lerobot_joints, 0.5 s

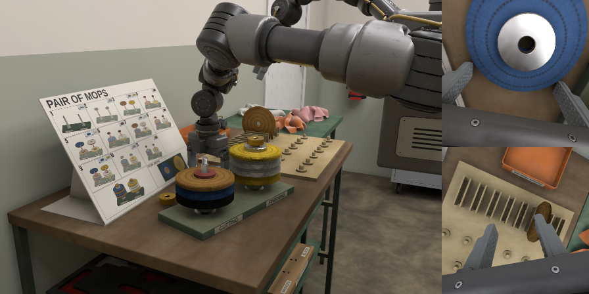R joints 135 46 -120 114 -71 7 -61, 552 -335 272, 41 0 -91, 53 -81 24, 50. L joints 100 -10 -125 66 -59 23 -116, 573 -10 15, 0 1 -100, -96 28 0, 110. Torso joints 714. Camera 93 914 405, 41 -87 -28, -90 -43 0
{"right_j1.pos": 135.2, "right_j2.pos": 45.8, "right_j3.pos": -119.8, "right_j4.pos": 113.7, "right_j5.pos": -71.2, "right_j6.pos": 7.5, "right_j7.pos": -60.5, "right_grip.pos": 46, "left_j1.pos": 99.7, "left_j2.pos": -10.4, "left_j3.pos": -125.3, "left_j4.pos": 66.4, "left_j5.pos": -59.0, "left_j6.pos": 22.8, "left_j7.pos": -116.2, "left_grip.pos": 100, "t1.pos": 714.3}

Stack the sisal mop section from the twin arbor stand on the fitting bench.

{"right_j1.pos": 135.2, "right_j2.pos": 45.7, "right_j3.pos": -119.8, "right_j4.pos": 113.7, "right_j5.pos": -71.3, "right_j6.pos": 7.5, "right_j7.pos": -60.5, "right_grip.pos": 46, "left_j1.pos": 108.0, "left_j2.pos": -8.6, "left_j3.pos": -121.9, "left_j4.pos": 69.9, "left_j5.pos": -62.9, "left_j6.pos": 28.1, "left_j7.pos": -116.2, "left_grip.pos": 100, "t1.pos": 714.3}
